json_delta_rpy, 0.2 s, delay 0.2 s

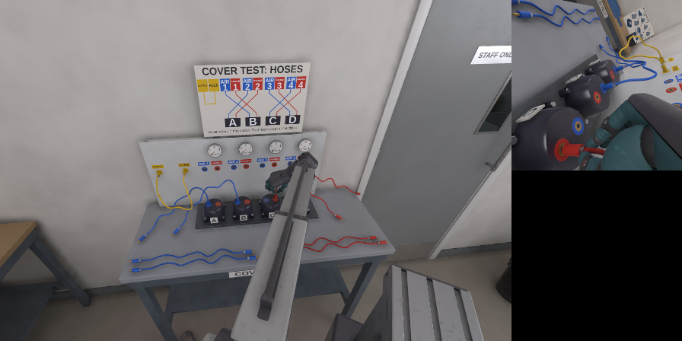R 268 -714 980, 22 -31 -92, 81 59 -1, 11, tips 21 40 121, 21 57 122, 4 74 123, -13 74 120, -28 76 107. Base. Head -64 35. Camera -10 89 1696, 35 -74 -58, -90 -43 0

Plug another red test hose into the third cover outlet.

{"arm": {"position": {"x": 0.7, "y": 0.2, "z": -1.2}, "grip": 0.00}}
